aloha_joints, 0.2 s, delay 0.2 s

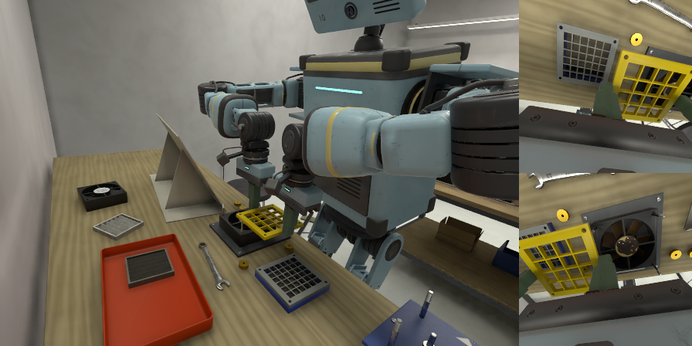R joints 95 18 -97 115 82 -81 89, 325 -12 114, -2 5 -100, 14 -99 -5, 0. L joints 103 39 -107 132 -100 74 -78, 305 125 115, 1 -6 -100, 14 -99 6, 0. Torso joints 504. Base. Camera 621 542 432, -45 -82 -34, -89 46 8
[1.793, 0.674, -1.869, 2.297, -1.751, 1.287, -1.361, 0.00, 1.650, 0.322, -1.691, 2.005, 1.426, -1.421, 1.555, 0.00, 0.504, 0.000, 0.000, 0.000]

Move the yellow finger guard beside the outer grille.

[1.768, 0.911, -1.936, 2.349, -1.828, 1.240, -1.532, 0.00, 1.607, 0.108, -1.708, 1.823, 1.386, -1.389, 1.604, 0.00, 0.504, 0.000, 0.000, 0.000]
